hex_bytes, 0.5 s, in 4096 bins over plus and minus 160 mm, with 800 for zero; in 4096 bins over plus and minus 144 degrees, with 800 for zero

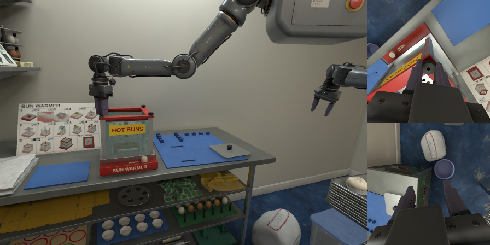R 720 163 1019, 5 94 34, 60 24 -76, 56. L -360 192 879, 0 100 0, -90 0 44, 25. Base. Camera 482, 1 25 97, 100 -5 0

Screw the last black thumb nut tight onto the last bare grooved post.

8008008008008008006647FC8098027FF800B6ECD4800800800
